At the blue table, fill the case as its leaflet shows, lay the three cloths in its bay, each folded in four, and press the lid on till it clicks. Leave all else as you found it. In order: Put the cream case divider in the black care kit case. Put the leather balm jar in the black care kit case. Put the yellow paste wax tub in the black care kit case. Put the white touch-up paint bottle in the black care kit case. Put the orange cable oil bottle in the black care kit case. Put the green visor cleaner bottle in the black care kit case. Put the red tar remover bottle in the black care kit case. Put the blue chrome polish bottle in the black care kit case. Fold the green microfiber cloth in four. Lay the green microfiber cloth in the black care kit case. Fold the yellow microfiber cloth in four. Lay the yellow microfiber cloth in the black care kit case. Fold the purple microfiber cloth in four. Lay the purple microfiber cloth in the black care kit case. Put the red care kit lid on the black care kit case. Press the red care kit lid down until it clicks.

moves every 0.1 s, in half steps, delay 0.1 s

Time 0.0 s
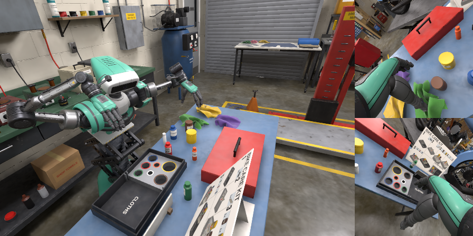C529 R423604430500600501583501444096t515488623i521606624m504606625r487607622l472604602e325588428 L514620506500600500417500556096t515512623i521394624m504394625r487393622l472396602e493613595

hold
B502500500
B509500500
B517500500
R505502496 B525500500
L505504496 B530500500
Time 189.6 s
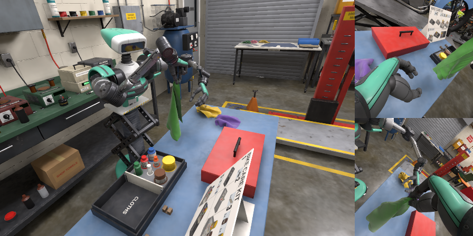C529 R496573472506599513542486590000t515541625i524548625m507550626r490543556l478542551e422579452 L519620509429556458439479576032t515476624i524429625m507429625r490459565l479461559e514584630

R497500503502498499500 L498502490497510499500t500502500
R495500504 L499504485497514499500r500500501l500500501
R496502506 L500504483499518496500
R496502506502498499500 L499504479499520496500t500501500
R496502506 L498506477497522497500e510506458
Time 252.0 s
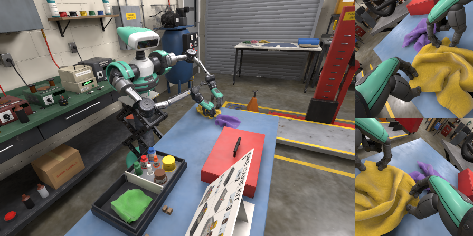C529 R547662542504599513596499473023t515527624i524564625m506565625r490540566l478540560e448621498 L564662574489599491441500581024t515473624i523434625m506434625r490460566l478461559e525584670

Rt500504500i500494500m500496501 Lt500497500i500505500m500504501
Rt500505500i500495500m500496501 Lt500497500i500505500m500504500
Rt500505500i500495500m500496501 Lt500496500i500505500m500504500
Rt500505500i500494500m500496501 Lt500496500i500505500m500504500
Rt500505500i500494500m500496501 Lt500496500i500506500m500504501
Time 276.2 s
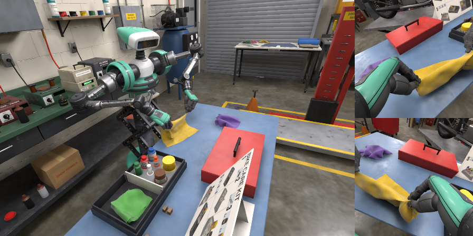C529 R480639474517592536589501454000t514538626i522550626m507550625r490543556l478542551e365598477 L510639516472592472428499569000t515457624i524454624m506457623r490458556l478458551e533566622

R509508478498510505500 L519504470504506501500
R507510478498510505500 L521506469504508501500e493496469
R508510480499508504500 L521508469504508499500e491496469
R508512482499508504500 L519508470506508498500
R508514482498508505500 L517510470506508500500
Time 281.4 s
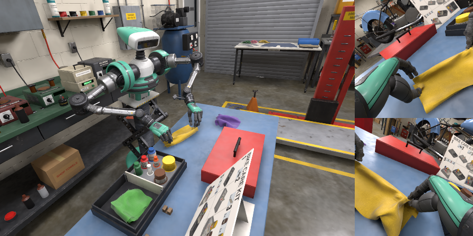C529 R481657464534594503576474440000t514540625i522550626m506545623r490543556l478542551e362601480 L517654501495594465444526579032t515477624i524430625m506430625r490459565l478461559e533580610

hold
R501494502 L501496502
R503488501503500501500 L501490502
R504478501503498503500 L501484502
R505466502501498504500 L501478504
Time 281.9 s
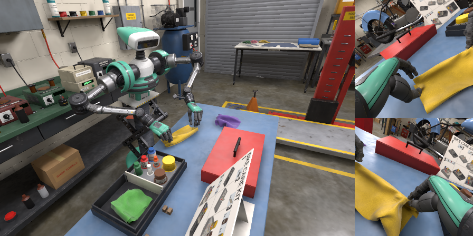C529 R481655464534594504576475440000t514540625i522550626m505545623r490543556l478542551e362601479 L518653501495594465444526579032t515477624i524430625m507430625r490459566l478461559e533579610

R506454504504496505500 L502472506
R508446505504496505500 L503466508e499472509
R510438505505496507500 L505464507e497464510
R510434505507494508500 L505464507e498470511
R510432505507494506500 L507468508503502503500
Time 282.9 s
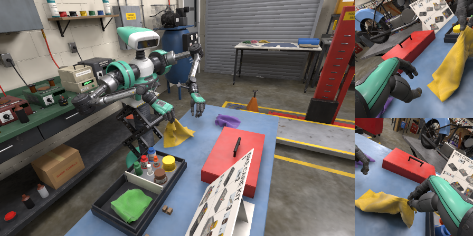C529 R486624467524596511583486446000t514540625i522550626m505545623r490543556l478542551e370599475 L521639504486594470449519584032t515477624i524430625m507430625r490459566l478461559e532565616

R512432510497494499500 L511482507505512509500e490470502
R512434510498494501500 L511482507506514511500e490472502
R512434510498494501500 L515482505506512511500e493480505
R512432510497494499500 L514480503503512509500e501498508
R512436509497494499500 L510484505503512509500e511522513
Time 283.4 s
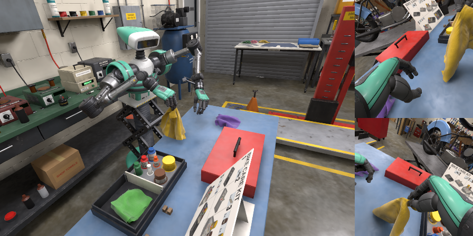C529 R489606470524597511586484451000t514540625i522550626m505545623r490543556l478542551e380603472 L524634506474594477458511590032t515477624i524430625m507430625r490459566l478461559e529557616

R512438509498494501500 L508484505505512509500
R510442509498494501500 L508486505505510509500
R510446509498494501500 L508486505503510508500
R507452508497496499500 L508488504503510508500
R507458506497496499500 L506488504505508507500
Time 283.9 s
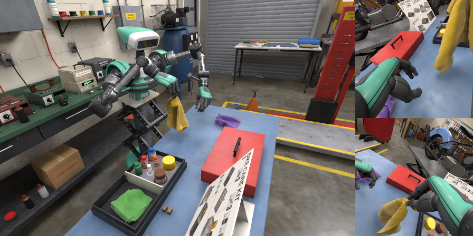C529 R492590472523597510588484456000t514540625i522550626m505545623r490543556l478542551e393601469 L526630507465592483467505594032t515477624i524430625m507430625r490459566l478461559e533565620

R506464504 L506490504504506505500
R506468504498498501500 L505492502501506504500
R504474505498498501500 L503494503501506504500
R504478505 L503494503501504504500
R501482504 L503494501501502502500
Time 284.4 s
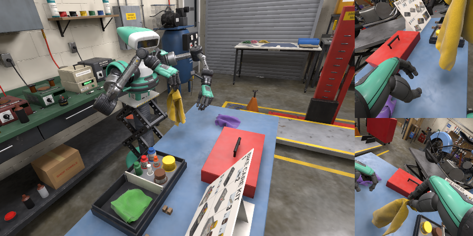C529 R494581473523597509589483459000t514540625i522550626m505545623r490543556l478542551e401598468 L527628508460591488472501596032t515477624i524430625m507430625r490459566l478461559e534569621

R501486502500498500500 L500496500501502502500
L500498500
hold
hold
hold
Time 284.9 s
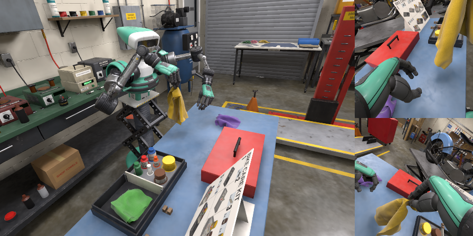C529 R494579473522597509590483459000t514540625i522550626m505545623r490543556l478542551e403597468 L528627508459591489473500596032t515477624i524430625m507430625r490459566l478461559e534570620

hold
hold
hold
hold
hold
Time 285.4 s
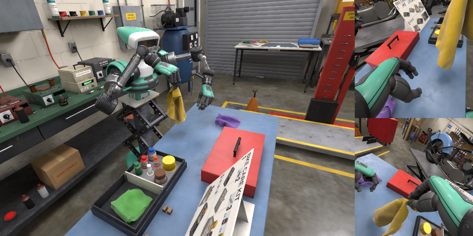C529 R494579473522597509590483459000t514540625i522550626m505545623r490543556l478542551e403597468 L528627508459591489473500596032t515477624i524430625m507430625r490459566l478461559e534570620

hold
hold
hold
hold
hold
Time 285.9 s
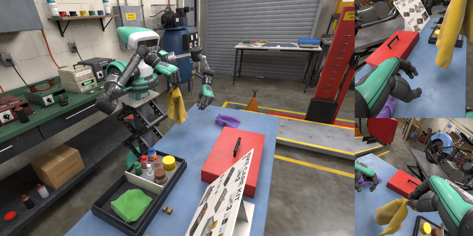C529 R494579473522597509590483459000t514540625i522550626m505545623r490543556l478542551e403597468 L528627508459591489473500596032t515477624i524430625m507430625r490459566l478461559e534570620

hold
hold
hold
hold
hold
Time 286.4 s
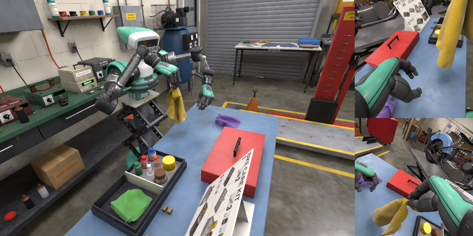C529 R494579473522597509590483459000t514540625i522550626m505545623r490543556l478542551e403597468 L528627508459591489473500596032t515477624i524430625m507430625r490459566l478461559e534570620

hold
R500498500500502500500 L498498501500498500500
L495496504499496503500t500493499i499503499m500503499r500500499l501500499
R503498501500504500500 L493496505497492503500t500499500i500502500m500501500r500501500l501500500
R504500501500506500500 L489496506497488503500t501493499i499503500m500503499r500500499
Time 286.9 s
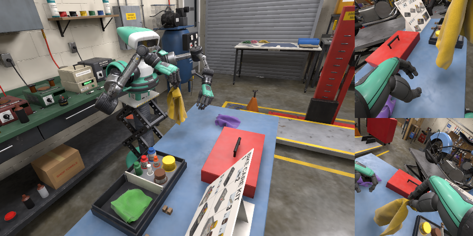C529 R494579473523597509589483458000t514540625i522550626m505545623r490543556l478542551e403597468 L527627509458590487471500596028t515474624i524431625m507431625r490459566l479461559e534570621

R504500501500508500500 L488494509498484505500t500502501i500500501m500499501r500500501l500500501
R505500502500508500500 L486492509496482508500t500496500i500501500m500502500r500500499l499500500
R505498502499510498500 L484490510495480508500t500503501i500499500m500499501r500500501l500500501
R504498501499510498500 L483490513495478508500e488456513
R504498501500510500500 L483490513495476508500l501500500e483446511
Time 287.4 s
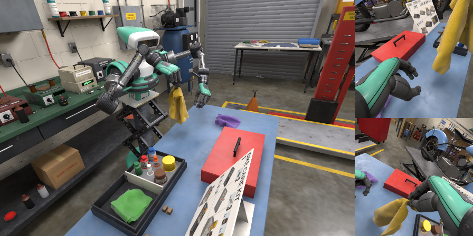C529 R496579473524597507586482451000t514540625i522550626m505545623r490543556l478542551e404596468 L524625510456587477456502590025t515473624i523432625m507432625r490460566l479461560e533565626

R505500502500512500500 L483492511496476508500e482450509
R507498502500512500500 L483490511496478508500e484460508
R506500500500510500500 L481492511495478508500e486468509
R506500500500510500500 L481492511495476508500e492482514
R505498502500510500500 L481490511495476508500e501500519
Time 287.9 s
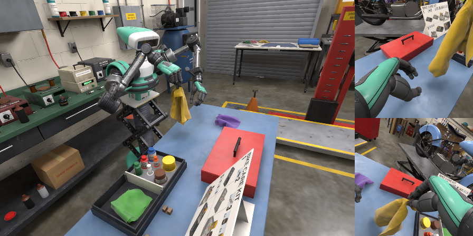C529 R497579473524597504580483443000t514540625i522550626m505545623r490543556l478542551e407596468 L519622513456582463438502578028t515475624i523431625m507431625r490460567l479461560e529553628

R507498502500512500500 L480490509495476508500
R507498502500512500500 L481490507495476508500
R506500500498510501500 L481492505495478508500
R506500500500510500500 L479492501492478507500
R504500501500512500500 L476494498491476505500
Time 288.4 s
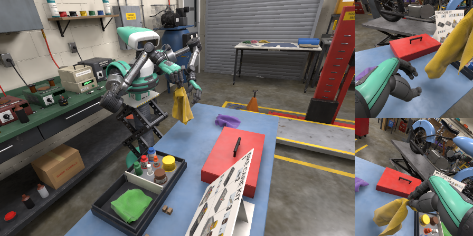C529 R499579473524597502574482435000t514540625i522550626m505545623r490543556l478542551e410595468 L514620514460577450422500563028t515475625i523431625m507431625r490460567l479461560e531557633

R505500502500512500500 L477494496493476505500
R507498502500510500500 L476494494492476503500
R506498500500510500500 L476494492492476503500e503508473
R506500500500510500500 L474494493492476503500e502504470
R504500501500510500500 L476494492493478505500e498500467
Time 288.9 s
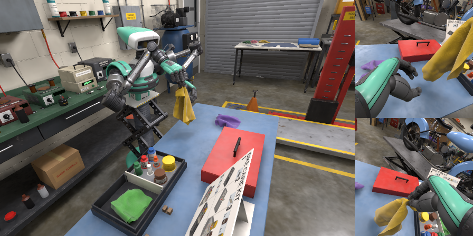C529 R501579473524597499567483428000t514540625i523550626m505545623r490543556l478542551e413594469 L508618512470572437410501544028t515475625i523431625m507431625r490460567l479461560e533562630

R504500501500510500500 L478494493493480505500
R505498502500510500500 L480496492494480502500
R504498501500508500500 L481496494494482502500
R504500501500506500500 L483496495494484502500e502514470
R504500501500506500500e502492499 L485496495496488501500e502524476
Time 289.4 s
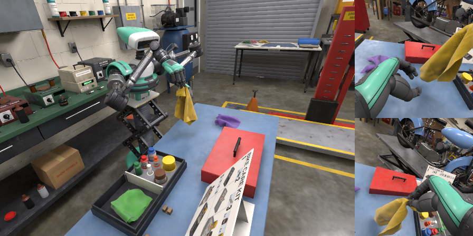C529 R502579473524597498561483423000t514540625i523550626m505545623r490543556l478542551e416593469 L503616510481567428404501527028t515475625i523431625m507431625r490460567l479461560e532563620

R503498501500506500500e497486499 L488498496496490501500e503524478
R502498499500506500500e495486498 L490498497496490501500e502520482
Re495488498 L491498499498492501500e501518485
R501500502500502500500 L493500498498494501500e502520489
R501498502 Le502518495
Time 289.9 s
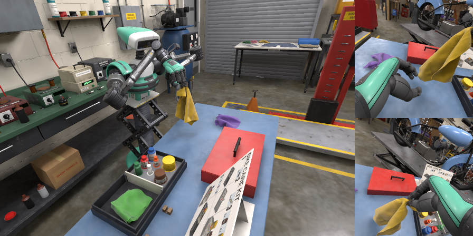C529 R503579473524597496558483420000t514540625i523550626m505545623r490543556l478542551e416590469 L500616509487565425402500518028t515475625i523431625m507431625r490460567l479461560e532568615

L499498498
hold
hold
hold
hold
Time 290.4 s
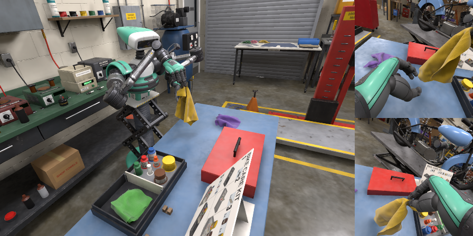C529 R503579473524597496557483420000t514540625i523550626m505545623r490543556l478542551e416590469 L500616509487564424401500517028t515475625i523431625m507431625r490460567l479461560e533571614

hold
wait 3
L499500498500502500500e503510503
L500498494500504500500e503516501
L502498489500508500500e504520505
L503498484500510500500e504518505
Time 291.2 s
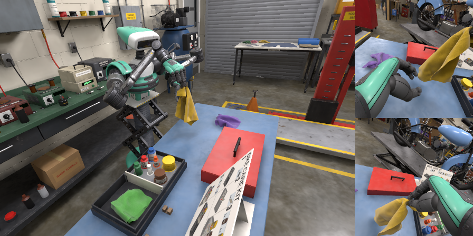C529 R503579473524597496557483420000t514540625i523550626m505545623r490543556l478542551e416590469 L500616508486564425402500518028t515475625i523431625m507431625r490460567l479461560e533572614

L503498480500514500500e505516507
L504498475500516500500e501504504
L506498475500516500500
L503496473500516500500
L499500473500512500500
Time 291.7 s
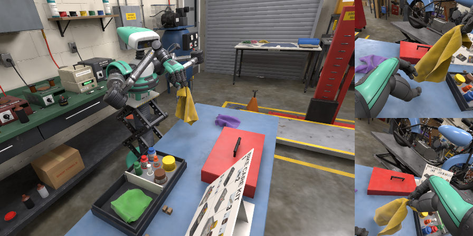C529 R503579473524597496557483420000t514540625i523550626m505545623r490543556l478542551e416590469 L501615502477564427405500531028t515475625i523431625m507431625r490460567l479461560e534575615

L493500469500510500500
L489502466500508500500
L488504466
L488502473498502501500
L490500478e491496476
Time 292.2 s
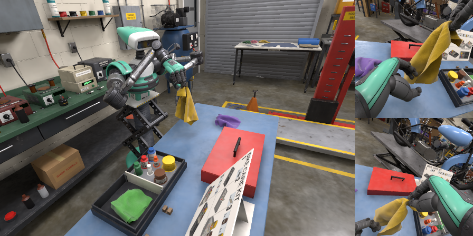C529 R503579473524597496557483420000t514540625i523550626m505545623r490543556l478542551e416590469 L499616494470565430408500539028t515475625i523431625m507431625r490460567l479461560e532576610

L494500483500502500500e494494483
L496500489
hold
hold
L500500500
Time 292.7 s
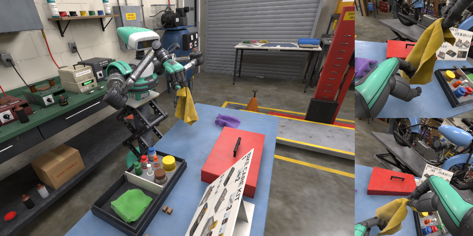C529 R503579473524597496557483420000t514540625i523550626m505545623r490543556l478542551e416590469 L497616490469564430408500540028t515475625i523431625m507431625r490460567l479461560e531576606

hold
Lt500497500i500502500m500503500
Lt500494500i500504500m500505500
Lm500506500
Lt500495500i500504500m500506500
Lt500495500i500504500m500506500
Li500504500m500506500
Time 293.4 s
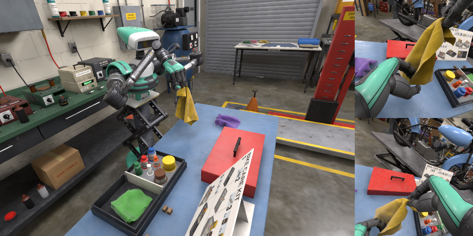C529 R503579473524597496557483420000t514540625i523550626m505545623r490543556l478542551e416590469 L497616490469564430408500540016t515468625i523436625m507438626r490460567l479461560e531576606

Lt500495500i500504500m500506500
Lt500495500i500504500m500506500
Lt499495500i500504500m500506500
Lt499495500i500505500m500506500
Lt500495500i500505500m500506500
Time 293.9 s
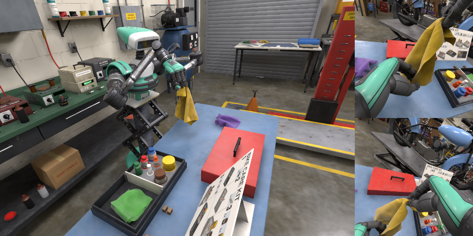C529 R503579473524597496557483420000t514540625i523550626m505545623r490543556l478542551e416590469 L497616490469564430408500540002t515461625i523442625m507447626r490460567l479461560e531576606

Lt500494500i500505500m500506499
Lt500492499i500505500
Lt500496499i500505500m499504498
Li500506499
Lt500494498i500503499m499506497
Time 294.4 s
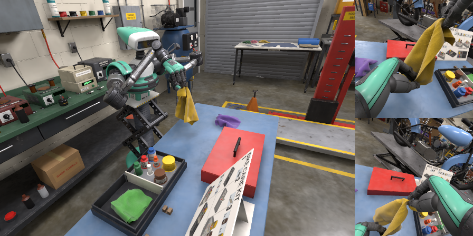C529 R503579473524597496557483420000t514540625i523550626m505545623r490543556l478542551e416590469 L497616490469564430408500540000t515461626i524448626m507448627r490460567l479461560e531576606

Lt501483494i498506497m499510495r500500498l500500499
Lt503472489i497510495m498515492r500500497l500500497
Lt504466485i496513494m497518490
Lr500500497
Lr500500497l501499497
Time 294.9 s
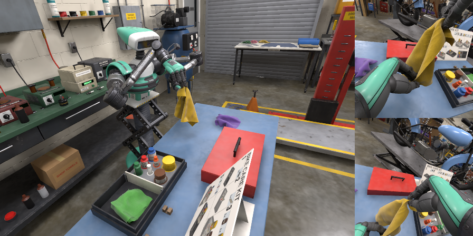C529 R503579473524597496557483420000t514540625i523550626m505545623r490543556l478542551e416590469 L497616490469564430408500540000t515459625i525451625m507448628r490460564l479461557e531576606

Lm497519489
L501498502r500500497
R499498498500498500500 L504498505501502497500r500500497l500500498
R499498496501496497500 L508494510503502497500l500500498
R499498496501494497500 L511492513505504496500r499499497l500500498
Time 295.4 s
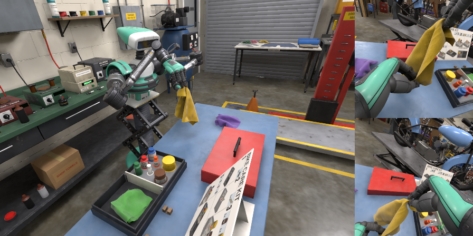C529 R503579473524597497558483421000t514540625i523550626m505545623r490543556l478542551e416590469 L498616491470565431409501541000t515458625i525450625m507448628r491460559l479460554e531576607

R496498495504492499500 L517488517506504493500l500499498
R497496492504490499500 L523482521507506491500
R497498492503488497500 L525478523509508490500r500499499l500499499e501470527
R497498492505488496500 L527476522509508490500r500499499e500466528
R495498491506488498500 L527474520509506490500
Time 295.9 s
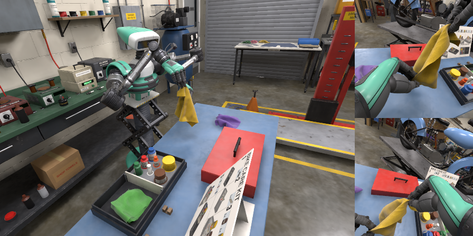C529 R503579471526596502565484426000t514540625i523550626m505545623r490543556l478542551e413591468 L503612496471572437411504545000t515458625i525450625m507448628r490459557l479459551e532571613

R497496491506486498500 L526470518509506490500r500499499
R497498491505486496500 L527468516509508490500r500498499
R497496491503488497500 L526466514509508490500
R497498492503488497500 L526464512509508490500
R497498492505486496500 L525462510509508490500
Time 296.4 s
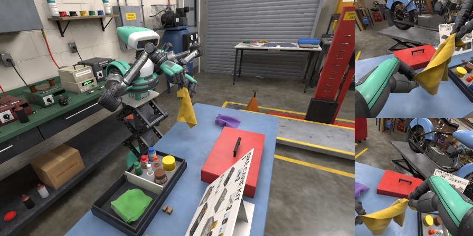C529 R502578469528596509573485433000t514540625i523550626m505545623r490543556l478542551e409593468 L511604501474579445415508552000t515458625i525450625m507448628r490457556l478459551e532564619

R497498491506486498500 L524460508509506490500
R497496491506486498500 L523458504509506488500e490470508
R497498492505488496500 L522456503509508488500
R497498492503488497500 L522456501509508490500
R497496491503488497500 L520454497509506490500
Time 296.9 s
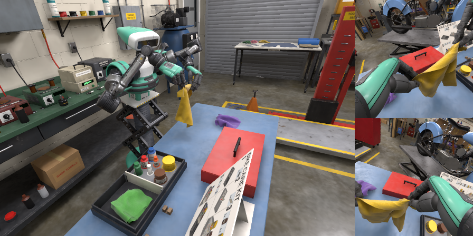C529 R501578467529594517580486442000t514540625i522550626m505545623r490543556l478542551e406594468 L517594502478586453420511558000t515458625i525450625m507449628r490457556l478459551e530557622

R497498491506486498500 L519454495509506490500
R497498492506486498500 L518454491509506490500
R497498492506488498500 L516454490509508490500
R497498492503490497500 L513458489509506490500e486478484
R498498494503490497500 L509466490505504492500
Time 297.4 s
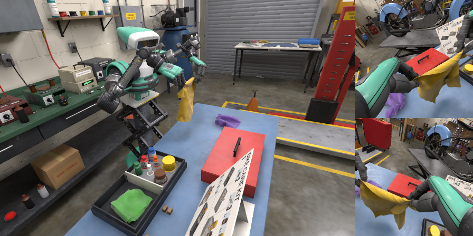C529 R501577465529593525586486451000t514541625i522550626m505545623r490543556l478542551e406595468 L523582501483591462425513564000t515458625i525450625m507449627r490457556l478459551e528552619

R499498496502492499500 L505472492504504494500
R499498496502494499500 L504482494503504497500
L505488496501502497500
hold
hold
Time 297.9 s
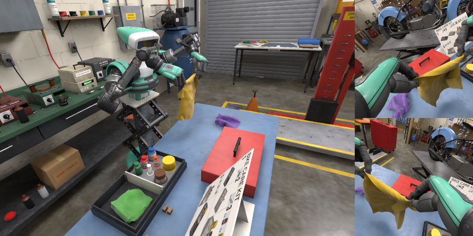C529 R500577464528592528589486456000t514541625i522550626m505545623r490543556l478542551e406596468 L524577499486593466427514567000t515458625i525450625m507449627r490457556l478459551e525550616

L498498501
hold
hold
hold
hold
hold
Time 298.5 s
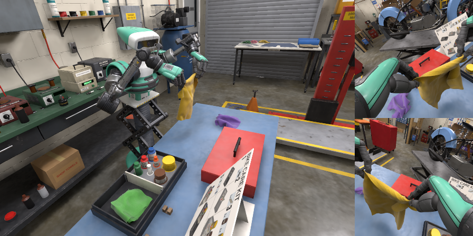C529 R500577464528592528589486456000t514541625i522550626m505545623r490543556l478542551e406596468 L524576499486593466427514567000t515458625i525450625m507449627r490457556l478459551e525549616

hold
hold
hold
hold
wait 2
R498506501502500499500 L498500501502500499500
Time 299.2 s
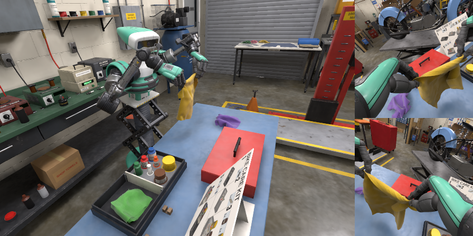C529 R500577464528592528589486456000t514541625i522550626m505545623r490543556l478542551e406596468 L524576499486593466427514567000t515458625i525450625m507449627r490457556l478459551e525549616

R497514499504500501500 L497498499
R497524499508500499500 L497498497503500497500
R497532499512500498500 L495496498504498494500
R499542503514500497500 L492496496504498494500
R499548504516502498500e470522505 L490496495507498495500
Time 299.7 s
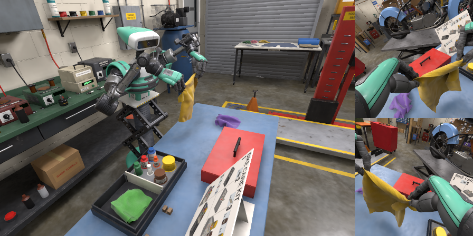C529 R500583464529589534588488455000t514541625i522550626m505545623r490543556l478542551e403599468 L523576498489594468427514567000t515458625i525450625m507449627r490457556l478459551e524548614

R501552508520502497500 L490498495509498495500
R504552511520500497500 L492496495508500493500
R506550515520500497500 L492496495506500493500
R509548518520502497500 L492496496506498493500
R509546520518502498500 L490496497506498493500
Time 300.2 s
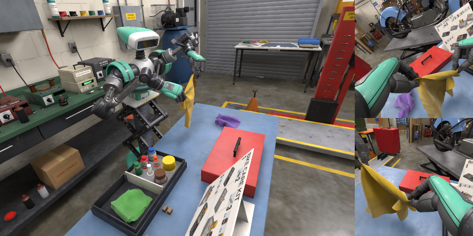C529 R501596468532581549588494452000t514540625i522550626m505545623r490543556l478542551e396606470 L521575497495597474427514567000t515458625i525450625m507449627r490457556l478459551e521546610

R511542524518500498500 L490494495506498493500
R512534521516500496500 L492496496506498493500
R511526517512502498500 L495498498505500496500
R507516514510502498500 L497498497503500497500
R506510511506500500500 L497498499
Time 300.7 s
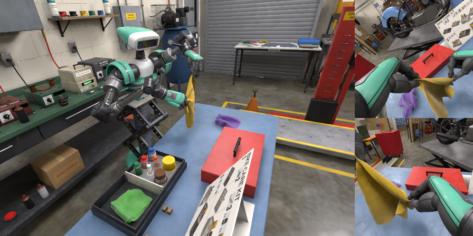C529 R504605473535572560587499451000t514540625i522550626m505545623r490543556l478542551e393612473 L519575496500598480427514567000t515458625i525450625m507449627r490457556l478459551e519544606

R502504506 L498498501502500499500
hold
hold
hold
R500500500t504528487i497486494m500494496
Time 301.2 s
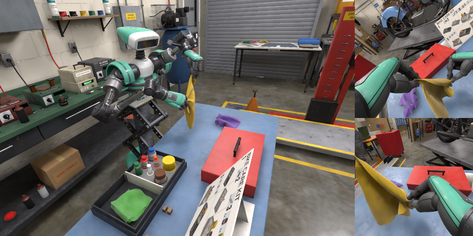C529 R504606475535571561587500451000t514540625i522550626m505545623r490543556l478542551e393613473 L519575496500598481427514567000t515458625i525450625m507449627r490457556l478459551e518543605

Rt503512494i501501500m501506500r500499502l500499501
Rt501491499i502512501m501519502r500498507l501498505
Rt502482500i501514499m501520503r500497508l501498508
Rt500478501i500518499m501515502
Rt500486501i500513499m501511501r500499504
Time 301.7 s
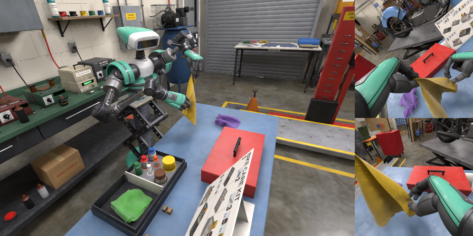C529 R504606474535571561587500451016t515531624i523561626m506562625r490540563l479539557e393613473 L519575496500598481427514567000t515458625i525450625m507449627r490457556l478459551e518543606

Rt500496500i500507500
Ri500501500
hold
hold
hold
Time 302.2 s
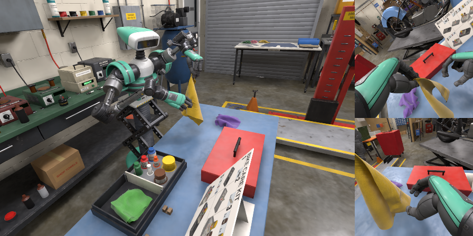C529 R504606474535571561587500451033t515523625i523571625m507570625r490540566l479540559e393613473 L519575496500598481427514567000t515458625i525450625m507449627r490457556l478459551e518543606

hold
hold
hold
hold
hold
